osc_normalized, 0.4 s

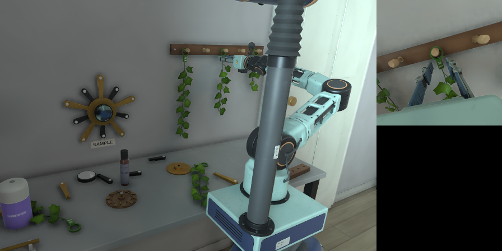R 707 -325 498, 100 0 0, 0 -100 0, 42. Base. Camera -498 604 635, 81 -49 -32, -50 -86 5

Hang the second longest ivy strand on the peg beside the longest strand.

[-0.366, 0.080, -0.126, 0.057, 0.056, -0.004, 0.40, 0.000, 0.000, 0.000]
